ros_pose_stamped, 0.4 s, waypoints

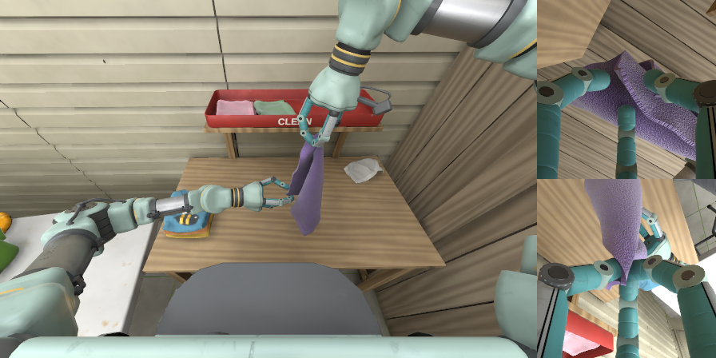R 452 -105 450, 0 17 -99, -50 86 15, 1, tips 0 -10 143, 7 4 141, -5 5 142. L 463 -60 219, 22 -95 -22, 87 8 49, 35, tips 0 26 147, 22 -13 147, -22 -13 147. Base. Head 0 48. Camera 105 0 701, 67 0 -75, 0 -100 0
right_pose: {position: {x: 0.4519, y: -0.1052, z: 0.4499}, orientation: {x: -0.255, y: 0.963, z: 0.083, w: 0.023}}
right_gripper: {position: 0.0010}
right_thumb: {thumb_x: 0.0000, thumb_y: -0.0104, thumb_z: 0.1427}
right_index: {index_x: 0.0065, index_y: 0.0038, index_z: 0.1414}
right_middle: {middle_x: -0.0054, middle_y: 0.0054, middle_z: 0.1422}
left_pose: {position: {x: 0.4626, y: -0.0602, z: 0.2188}, orientation: {x: 0.629, y: 0.464, z: -0.249, w: 0.571}}
left_gripper: {position: 0.0354}
left_thumb: {thumb_x: 0.0000, thumb_y: 0.0259, thumb_z: 0.1466}
left_index: {index_x: 0.0222, index_y: -0.0129, index_z: 0.1466}
left_middle: {middle_x: -0.0222, middle_y: -0.0128, middle_z: 0.1469}
base: {forward: 0.0000, left: 0.0000, turn_left: 0.000}
head: {pan: 0.000, tilt: 0.838}

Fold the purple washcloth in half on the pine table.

right_pose: {position: {x: 0.4518, y: -0.1054, z: 0.4501}, orientation: {x: -0.255, y: 0.963, z: 0.082, w: 0.023}}
right_gripper: {position: 0.0272}
right_thumb: {thumb_x: 0.0000, thumb_y: 0.0138, thumb_z: 0.1263}
right_index: {index_x: -0.0214, index_y: -0.0121, index_z: 0.1152}
right_middle: {middle_x: 0.0220, middle_y: -0.0124, middle_z: 0.1145}
left_pose: {position: {x: 0.4657, y: -0.0745, z: 0.2150}, orientation: {x: 0.629, y: 0.465, z: -0.249, w: 0.571}}
left_gripper: {position: 0.0356}
left_index: {index_x: 0.0222, index_y: -0.0130, index_z: 0.1466}
left_middle: {middle_x: -0.0215, middle_y: -0.0125, middle_z: 0.1468}
base: {forward: 0.0000, left: 0.0002, turn_left: 0.000}
